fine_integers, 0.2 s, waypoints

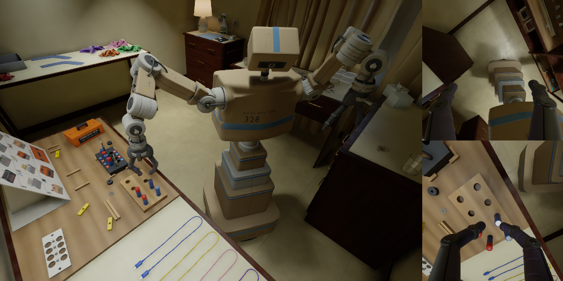R 258 -583 917, 0 -2 -100, 9 100 -2, 25, tips 0 -21 146, 0 20 146. L 371 174 1113, 0 0 -100, 0 -100 0, 126, tips 0 75 146, 0 -74 147. Base. Camera 867 -478 1556, -74 21 -64, 25 97 2
25771,-58332,91724,-1464,-31349,242,2498,0,-2108,14570,0,2050,14633,37125,17362,111331,-31402,0,26,12610,0,7455,14602,0,-7405,14655,0,0,0

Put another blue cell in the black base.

27116,-57168,90440,-2155,-31403,-29,2509,0,-2115,14568,0,2060,14628,37097,17286,111357,-31413,1,15,12610,0,7455,14602,0,-7405,14655,-4,-1,-4
